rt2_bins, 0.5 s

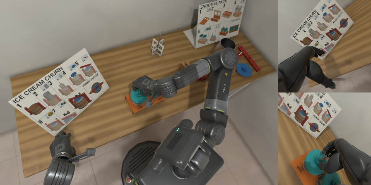R 416 -126 176, 7 -1 -100, 97 23 7, 30, tips 15 24 125, 21 69 126, 4 69 125, -13 69 122, -27 72 109. L 379 283 195, 0 0 -100, -99 17 0, 96, tips 15 12 123, 21 -104 125, 4 -106 125, -13 -107 121, -28 -104 102. Base. Camera 170 149 949, 29 -32 -90, -62 -78 8

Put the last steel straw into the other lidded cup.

0 127 128 162 128 128 128 174 128 128 128 128 128 128 128 128 128 128 128 128 128 128 128 128 128 128 128 128 128 0 128 128 128 128 128 128 128 128 128 128 128 128 128 128 128 128 128 128
